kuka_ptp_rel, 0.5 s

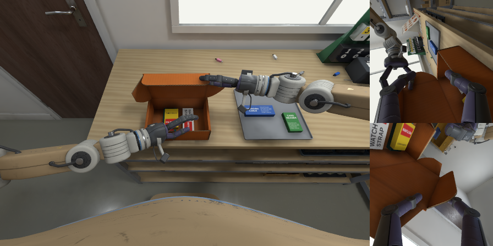R joints 71 45 -103 92 11 26 31, 467 -67 1037, 26 96 -11, -58 25 77, 44, tips 0 -27 145, 0 33 147. L joints 38 38 -87 113 9 -15 33, 360 -16 942, 46 -85 -26, 1 30 -96, 61, tips 0 37 145, 0 -40 147. Torso joints 546. Base. Head 0 58. Camera 85 -1 1400, 52 0 -85, 0 -100 0

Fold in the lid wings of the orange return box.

R: PTP_REL {A1 -6.63, A2 -2.32, A3 0.19, A4 -4.02, A5 5.69, A6 -0.17, A7 -6.97}
R: GRIP(53.4)
R: SET_thumb({thumb_x 0.0, thumb_y -5.1, thumb_z 1.2})
R: SET_index({index_x 0.0, index_y -1.1, index_z 0.0})
L: PTP_REL {A1 0.08, A2 -0.09, A3 0.04, A4 -0.16, A5 -0.10, A6 0.04, A7 0.13}
L: GRIP(79.0)
L: SET_thumb({thumb_x 0.0, thumb_y 5.0, thumb_z -0.2})
